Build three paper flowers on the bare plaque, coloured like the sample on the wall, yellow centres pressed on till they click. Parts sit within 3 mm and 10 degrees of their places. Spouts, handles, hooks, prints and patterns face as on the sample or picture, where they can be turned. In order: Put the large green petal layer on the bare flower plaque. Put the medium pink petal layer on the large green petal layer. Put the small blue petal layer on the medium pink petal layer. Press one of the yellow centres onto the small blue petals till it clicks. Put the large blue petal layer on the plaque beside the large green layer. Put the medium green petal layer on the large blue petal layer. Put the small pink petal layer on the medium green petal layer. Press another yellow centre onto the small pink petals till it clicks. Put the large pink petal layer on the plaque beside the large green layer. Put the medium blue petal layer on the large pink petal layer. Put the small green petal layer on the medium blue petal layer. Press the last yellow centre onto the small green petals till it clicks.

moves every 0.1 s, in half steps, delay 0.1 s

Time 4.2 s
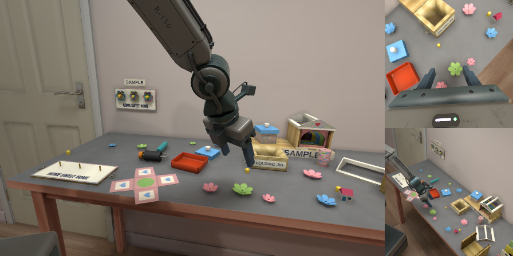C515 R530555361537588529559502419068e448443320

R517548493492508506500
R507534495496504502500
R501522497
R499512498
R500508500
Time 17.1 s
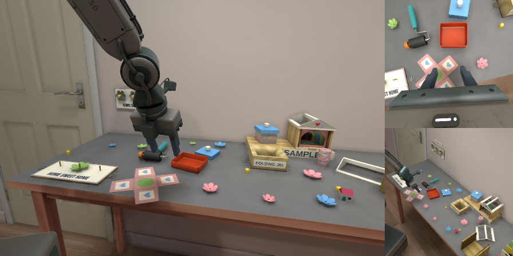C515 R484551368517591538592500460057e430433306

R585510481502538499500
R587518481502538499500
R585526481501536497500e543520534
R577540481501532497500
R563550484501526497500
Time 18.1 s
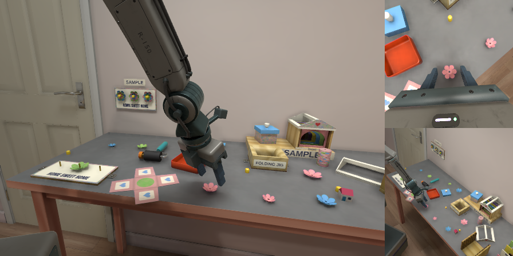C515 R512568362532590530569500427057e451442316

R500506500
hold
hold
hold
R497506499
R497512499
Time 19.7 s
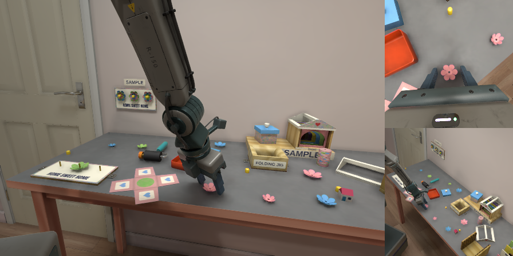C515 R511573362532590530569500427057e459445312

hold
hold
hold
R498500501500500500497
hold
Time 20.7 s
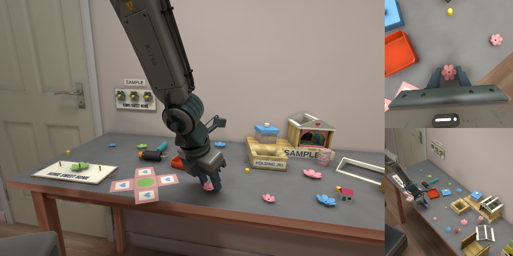C515 R511572362532590530569500427038e456444313

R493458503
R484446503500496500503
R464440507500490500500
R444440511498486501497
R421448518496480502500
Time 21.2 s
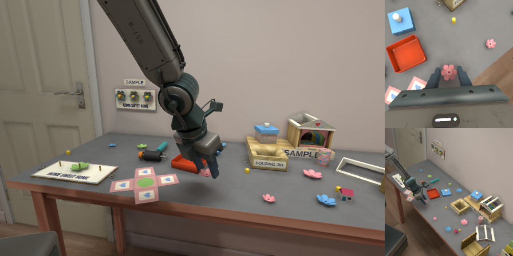C515 R506559363530590532572500430042e438437315

R402460524496474502500
R393474525498468501500
R396486526498468501500
R435494516499480503500
R474500506
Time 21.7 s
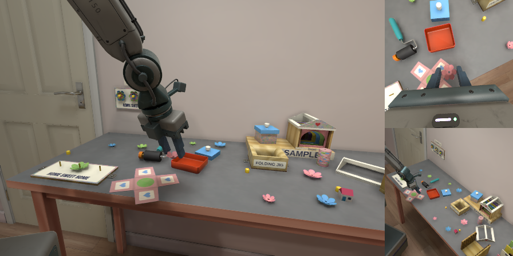C515 R482551369522591536586499450039e425433307

R500500500500500500503
R503500501500500500500
R501500502500500500497
R500500500
hold
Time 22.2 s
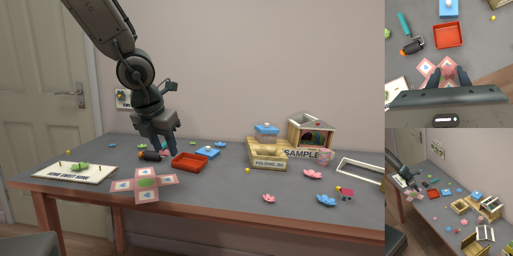C515 R481551369521591536587500450039e425433307

hold
hold
R494500502500498500500
R488500503500496500500
R476500506500492500500
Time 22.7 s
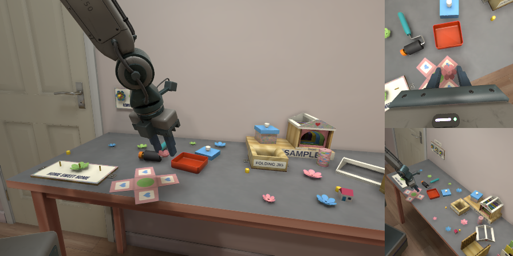C515 R480551369520591536587500452039e425432306

R464500508500488500500
R446500512500484500500
R429500517498478501500
R410500523498470501500
R398500526500464500500
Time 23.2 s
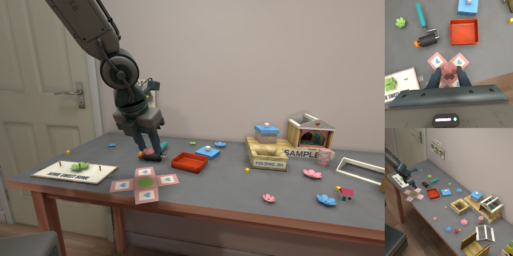C515 R464551373514591539594500467039e422431303

R393500523500462500500
R395498525500462500500
R395500525501462502500
R396502526503462501500
R396506526503462501500
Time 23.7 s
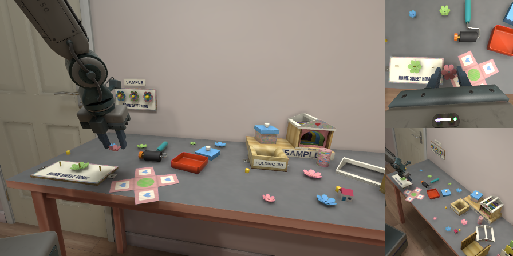C515 R437552380500591542600500500039e418431301

R396510526503464501500
R403516523503466501500
R412520522503468501500
R431528516503476501500
R449532513501482502500
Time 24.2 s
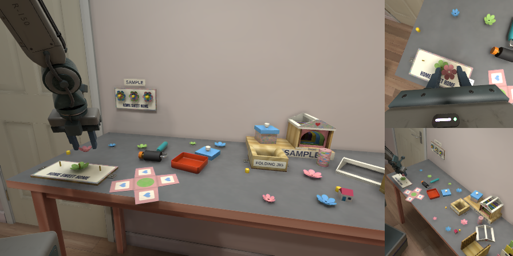C515 R414556385488590542596499528039e416432308

R468532507501488502500
R483528505e531512533
R494522502e536510524
R501516502e530508515
R501510502e521506509
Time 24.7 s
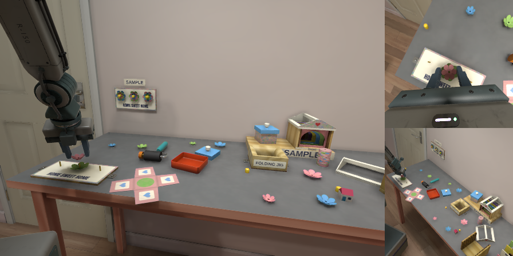C515 R409563386485590541594500533039e423435316

R500506500e515504505
Re510502502
hold
hold
R499504498e495500504
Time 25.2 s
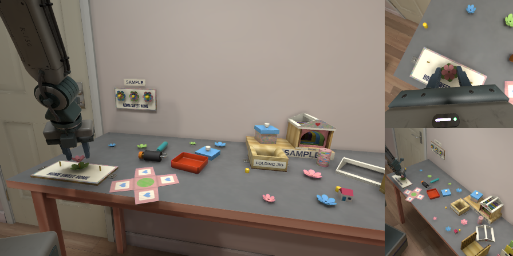C515 R409564386485590541594500533039e425436317

R500508496e488502507
R498510496
R500510500
R500510500
R500510500
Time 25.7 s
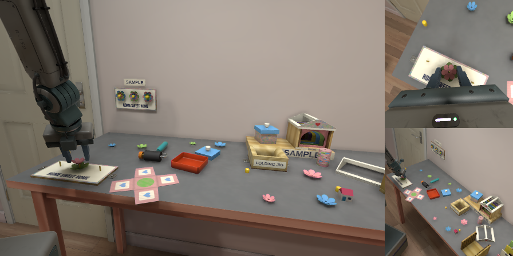C515 R409567386485590541594500533039e422436319

R500508500
R500508500
R501508502
R500510500
R500508500
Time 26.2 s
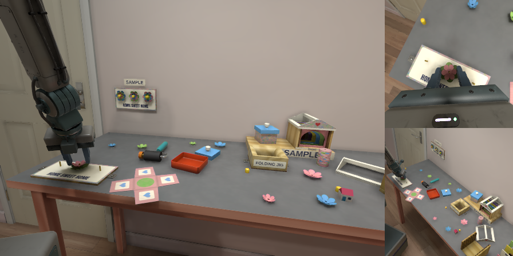C515 R409569386485590541594500533039e419437321

hold
R500502500
hold
hold
hold
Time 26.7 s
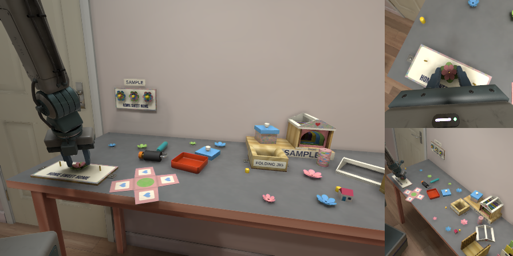C515 R409570386485590541594500533039e419438322

R500500500502500499515
R500498500
R500498500500500500500
hold
R502498499
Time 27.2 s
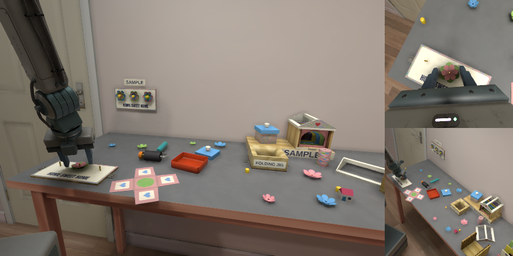C515 R409569386485590541594500533054e418437322

R500496500
R499490498
R499484498
R500478500
R502476504
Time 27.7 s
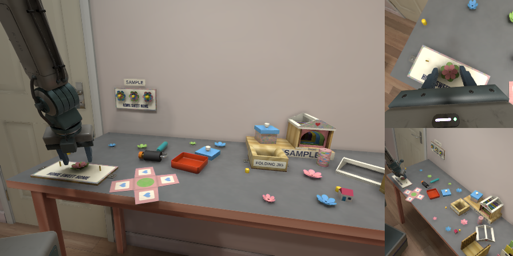C515 R409566386485590541594500533054e421436319

R501476508
R499476509
R500472515
R502468540
R503468570500502500485
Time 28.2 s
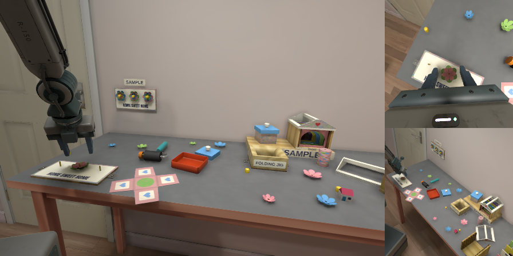C515 R409559390485590542594500534054e418434315

R507476595503502501500
R506484608505502502500
R507492614505502502500
R505500615504502500500
R505508615504502500500
